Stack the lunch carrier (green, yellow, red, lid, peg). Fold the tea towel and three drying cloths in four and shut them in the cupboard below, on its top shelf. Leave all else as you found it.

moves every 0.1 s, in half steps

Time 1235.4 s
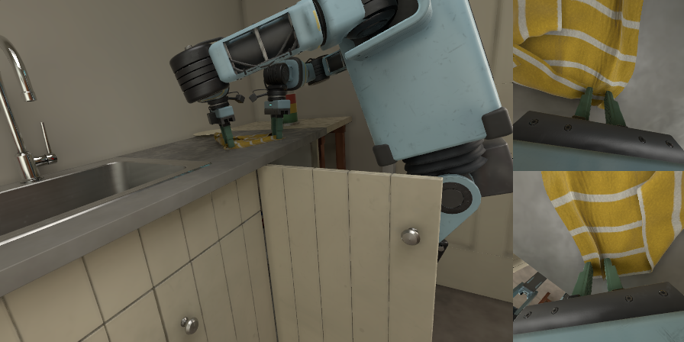C515 R514536491490599496461500592022e567481553 L474538473511599504540499408022e472485394

hold
L500508500
hold
R501508503500500500493 L500508500500502500493
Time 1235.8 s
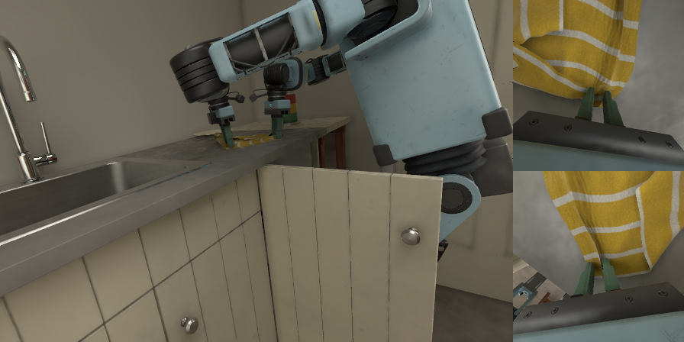C515 R514536491490599496461499592012e567481553 L474538473511599504540499408012e472485394

hold
hold
hold
R500508500501500498496 L501510498501500498494
L501510498501500498494
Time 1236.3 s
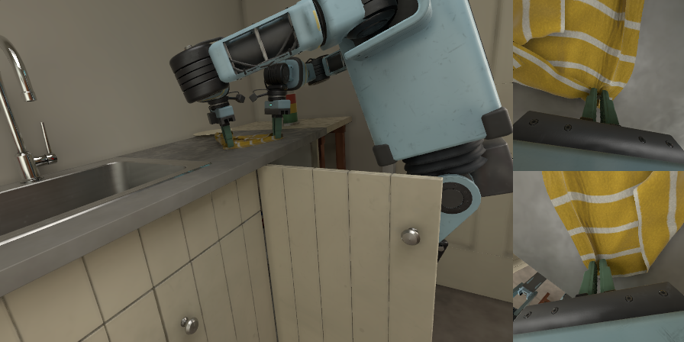C515 R514536491490599497461499592007e567481553 L474537474511599504539500408007e472485394

L499510497
hold
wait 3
L499508497
hold
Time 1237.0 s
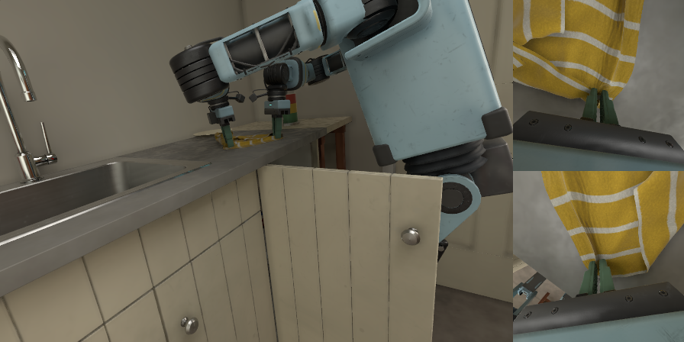C515 R514536491490599497461499592007e567481553 L474537474511599505539500408007e472485394

hold
hold
hold
L498510499
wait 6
R500510500
hold
R500508500
hold
hold
L499508497
hold
hold
L498510499
hold
hold
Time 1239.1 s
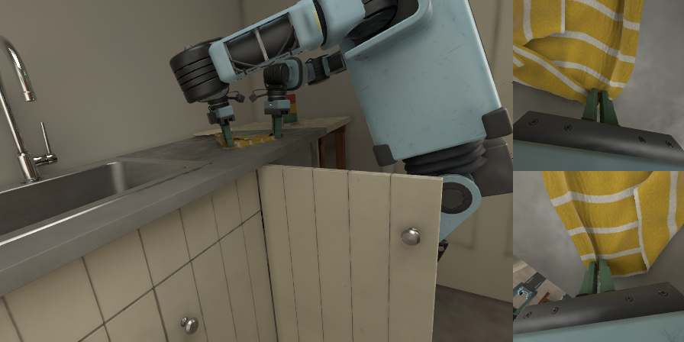C515 R514536491490599497461499592006e567481553 L474537474511599505539500408007e472485394

hold
hold
hold
hold
hold
hold
hold
R500510500
hold
R500508500
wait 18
R500506500 L501506498498498499500
R502500501498498499500 L501500498
R502486501 L502486496498498499500
R502470501500498500495 L504472495500496500500
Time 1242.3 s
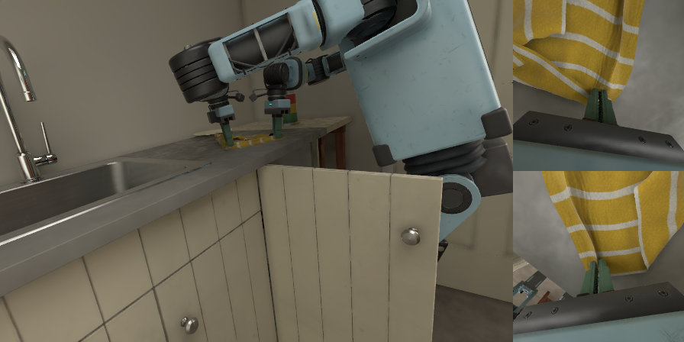C515 R514535491491599496460500592004e567481554 L474536473511599504540499409003e472484394

R502458501500496500500 L506460496500496500500
R504456502498494499500 L508456497500496500500
R504460502 L507458499500496500500
R504464502500496500500 L505464498500496500500
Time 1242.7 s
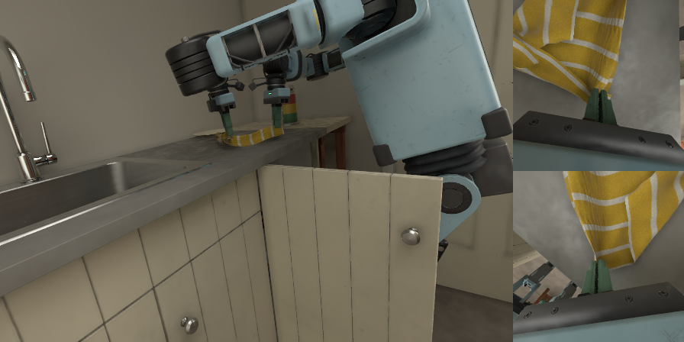C515 R515526492491599495457501590002e567476555 L475527473511599505543500410003e471481393

R502476501 L503476497
R500488500 L503486499500498500500
R499496502
L500500500
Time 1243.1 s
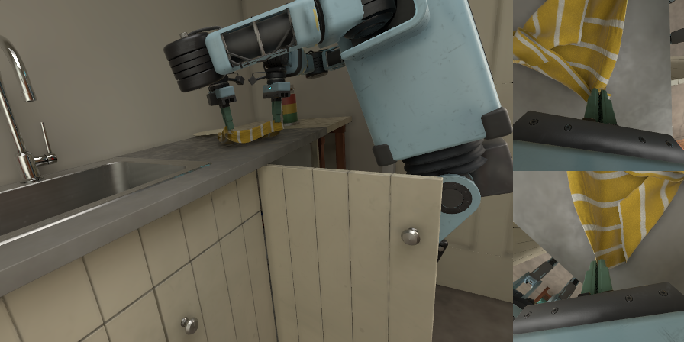C515 R515522492491599495456500590002e567474555 L476523472511599505545500411003e471479393

hold
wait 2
R499494502499498502500 L500494500500498500500
R499484506503496503500 L501484503504496502500
R498464514506492507500 L504464506508494501500
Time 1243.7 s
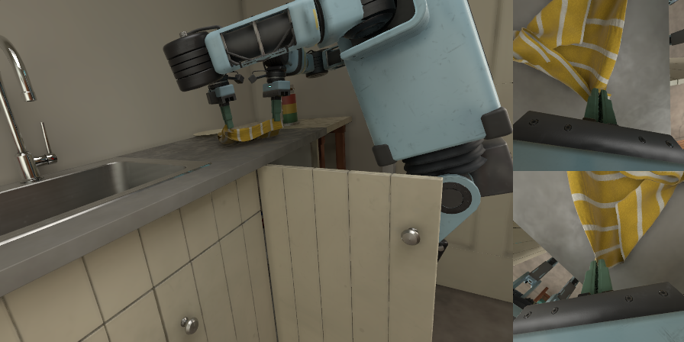C515 R515520493490599496455499589002e567473556 L476521473510599506546501411003e471479393

R497446523509488510500 L506446507512490503500
R496432529510486513500 L505432509516488504500
R497424532512486514500e515446515 L506424511517486505500e495468487
R494422534513484514500 L505424513517486505500
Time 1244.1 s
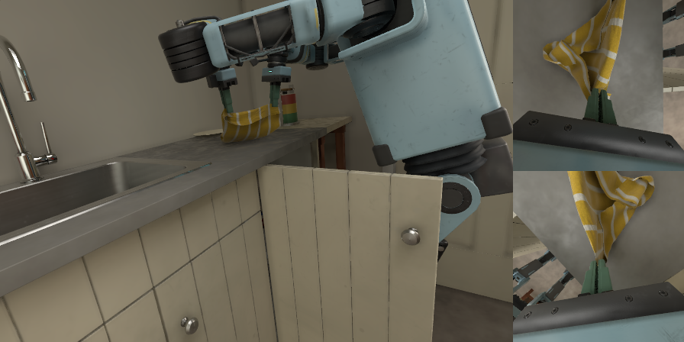C515 R514506498480598501447488584002e570464559 L477507475506598518554512416003e470473390

R491426535514484513500 L504426517517486507500
R486432538512486512500 L498432521516486509500
R481438540512486512500 L496438524513488510500
R480442542512488512500 L493442525513488510500
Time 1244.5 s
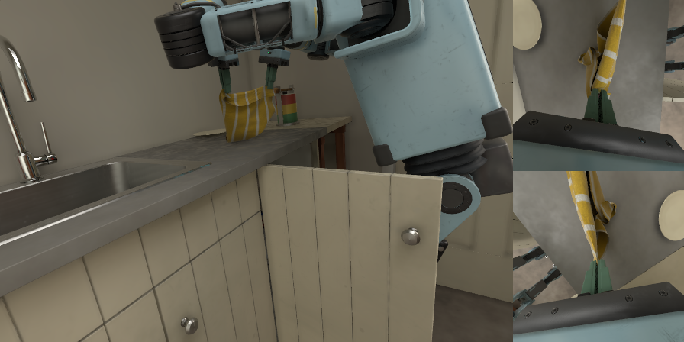C515 R511491506471595508439475575002e574455561 L477492479497596529561525424003e469467392

R477444543512488512500 L491442527513488510500
R477444543512488512500 L490442528513488510500
R477444543512488512500 L490444528512488512500
R475444544512488512500 L487446529512488512500
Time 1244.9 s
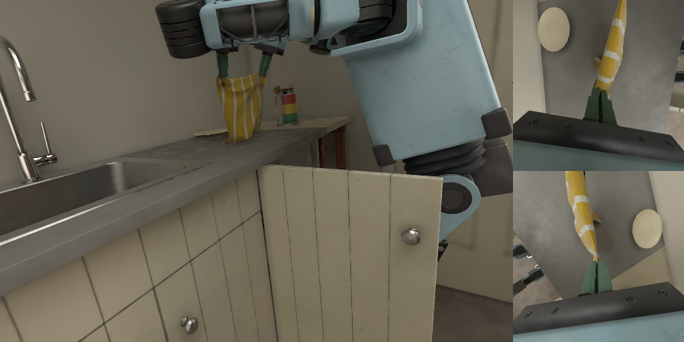C515 R507478516462591514436463567002e577450563 L475479485487592537565537433003e469462396

R470444544512488512500e517472505 L485446530511488511500
R465446546511488511500 L478446532511488511500e505466524
R460450548511490511500 L472448536511490511500e506466522
R454452548511492511500 L466452538511490511500
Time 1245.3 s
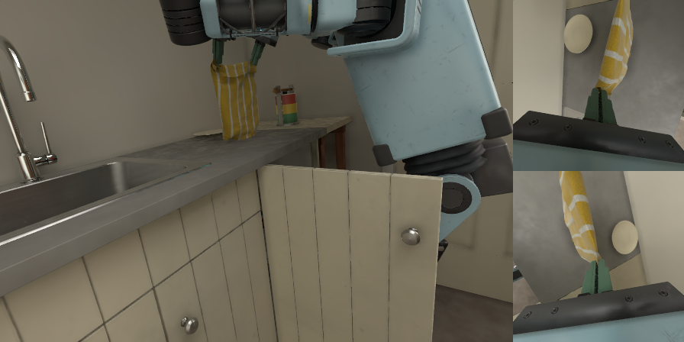C515 R499466526453587517434453558002e580444564 L470467492476587543567547442003e470455401

R451454549510492513500 L464454539510490513500
R455454544510492513500 L465454535510492513500
R461460540509492510500 L471460531509494510500
R476474527506494507500 L480472522506496507500
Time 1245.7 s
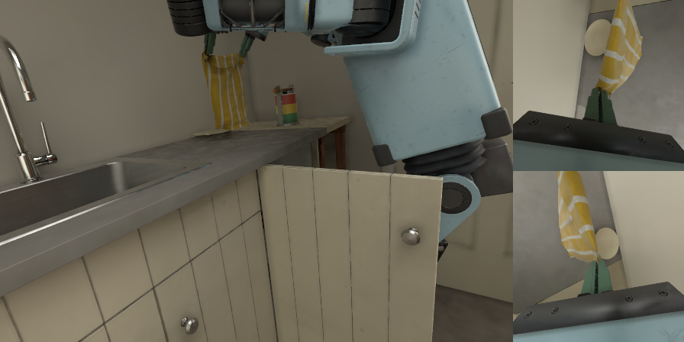C515 R489457535445581520434444550002e579442562 L463458500466582547566556450003e472450407

R486486513504498506500 L488486512503496503500
R493494506 L496494505
L499498502502500501500
hold
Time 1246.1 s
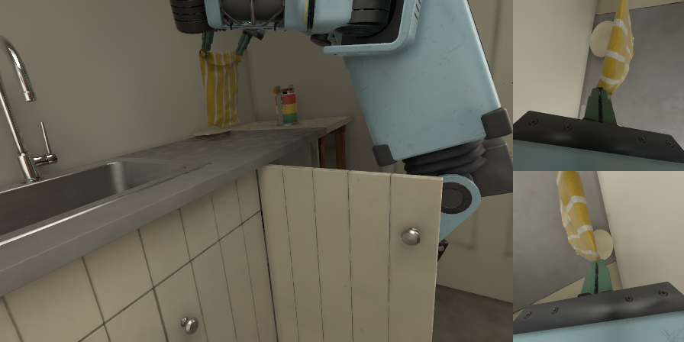C515 R487455537443580520435441549002e579442562 L461456502464580548565558452003e472449408

hold
hold
hold
hold
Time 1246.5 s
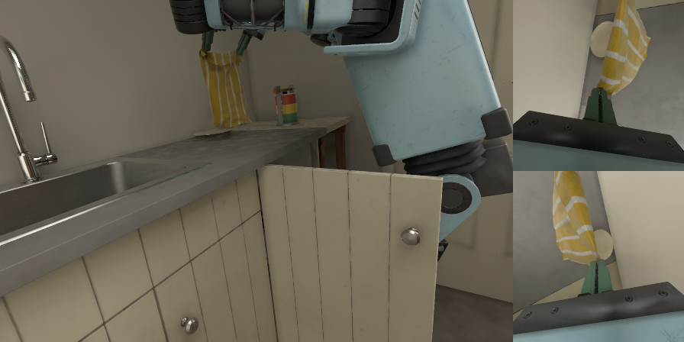C515 R488455537443580520435441549002e579442562 L461456502464580548565558452003e472449408

hold
hold
hold
hold
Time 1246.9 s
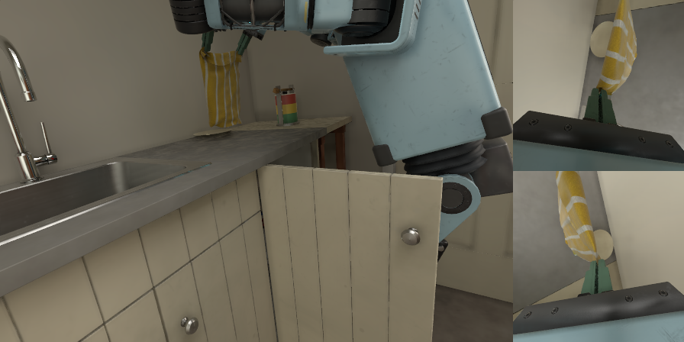C515 R488455537443580520435441549002e579442562 L461456502464580548565558452003e472449408

hold
hold
hold
hold
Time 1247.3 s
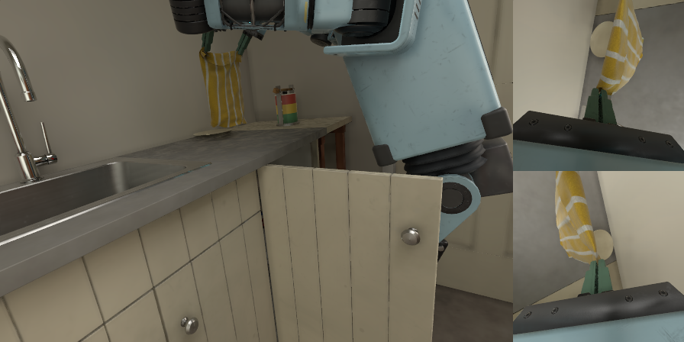C515 R488455537443580520435441549002e579442562 L461456502464580548565558452003e472449408

hold
hold
hold
hold
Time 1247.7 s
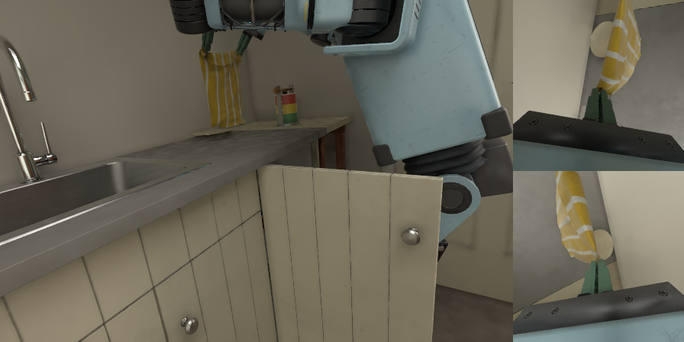C515 R488455537443580520435441549002e579442562 L461456502464580548565558452003e472449408

hold
hold
hold
hold
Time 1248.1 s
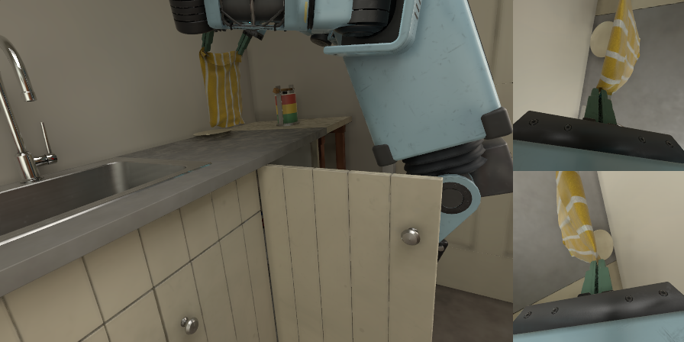C515 R488455537443580520435441549002e579442562 L461456502464580548565558452003e472449408

hold
hold
hold
hold
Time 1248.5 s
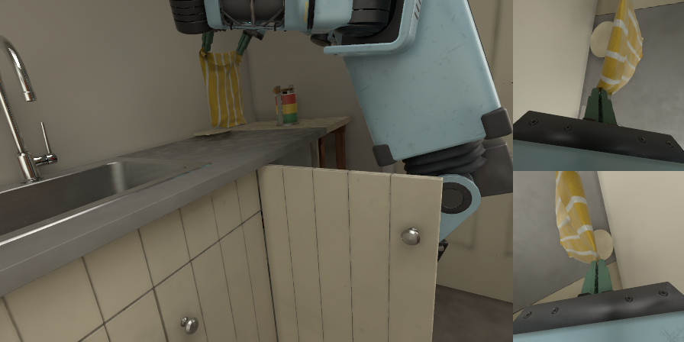C515 R488455537443580520435441549002e579442562 L461456502464580548565558452003e472449408

hold
hold
hold
hold
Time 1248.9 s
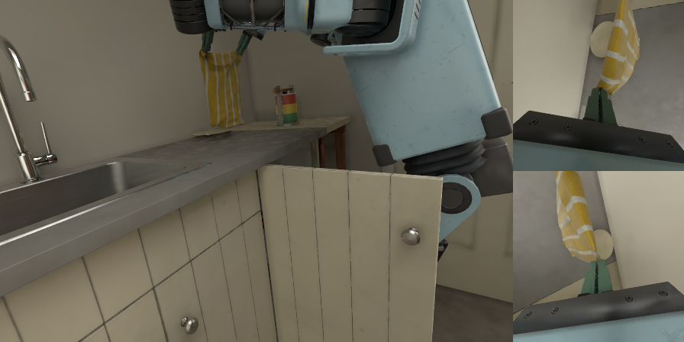C515 R488455537443580520435441549002e579442562 L461456502464580548565558452003e472449408

hold
hold
hold
hold
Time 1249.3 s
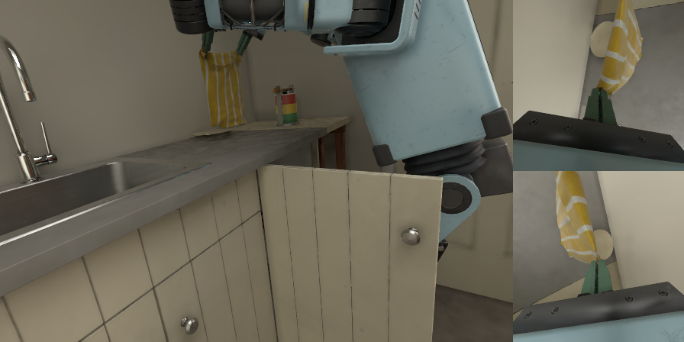C515 R488455537443580520435441549002e579442562 L461456502464580548565558452003e472449408

hold
hold
hold
hold
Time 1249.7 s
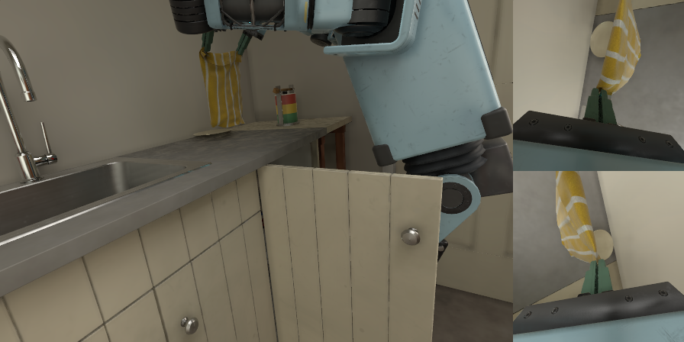C515 R488455537443580520435441549002e579442562 L461456502464580548565558452003e472449408

R503504499 L501504498
R506510496 L504508495
R509520493499498497500 L510520491498500499500
R515528489 L515530489
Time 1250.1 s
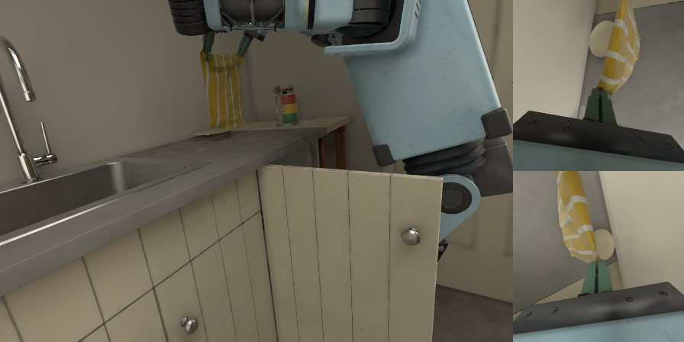C515 R489457536443580520435442549002e580443563 L462458501464580547565558451003e472450407

R519536486499500497500 L519538486499500497500
R522540485497500497500 L520540484497500497500
R525544482497500497500 L522542483497500497500
R525544482497500497500e513514510 L525544482497500497500
